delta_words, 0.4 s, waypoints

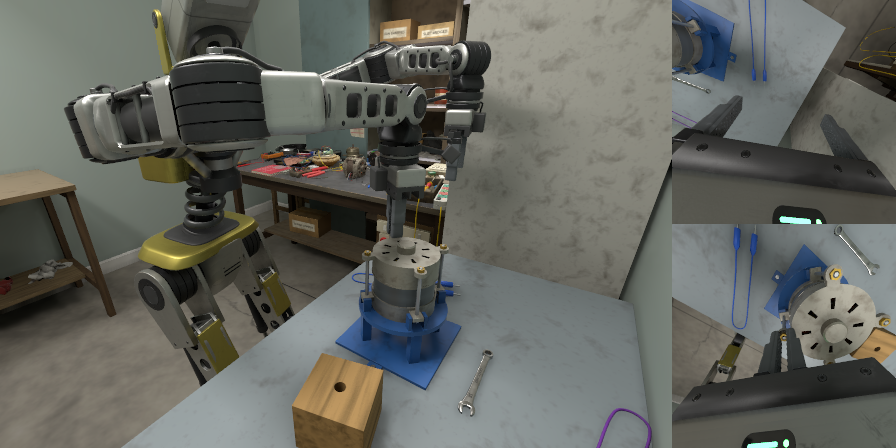R 101 239 539, 0 100 0, 20 0 -98, 9. L 252 168 694, 0 100 0, 43 0 90, 110. Base. Camera 426, -1 39 92, 100 2 0

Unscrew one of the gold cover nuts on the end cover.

R near 1 ccw 51 close 9 L right 0 B500500500
